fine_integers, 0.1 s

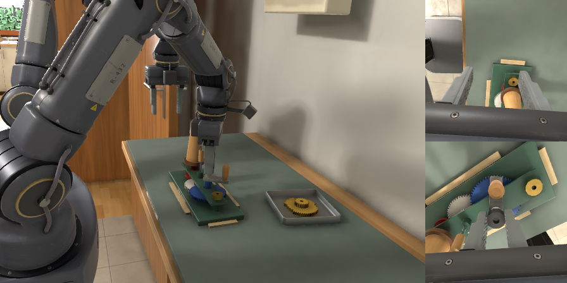R 442 -32 991, 0 0 -100, -50 -87 1, 22. L 408 201 1077, 0 0 -100, 100 -7 0, 60. Base. Camera 106 -772 1330, 40 86 -32, 91 -40 5
44233,-3235,99104,30289,-8142,-56,2236,40812,20126,107704,-22977,-21410,-1,6014,0,0,0

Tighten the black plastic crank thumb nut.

44174,-3093,99047,27084,-15982,-32,1669,40827,20130,107703,-22984,-21398,14,6014,-5,-1,1
